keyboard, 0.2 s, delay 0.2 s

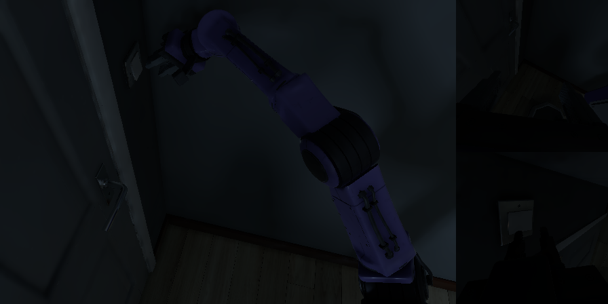R -113 567 635, -67 69 27, 73 68 7, 27. L -24 454 -62, -8 66 75, 99 -3 13, 94. Camera 1784, 8 82 57, 100 -10 0

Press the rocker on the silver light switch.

R> d15 r7 s8 z65
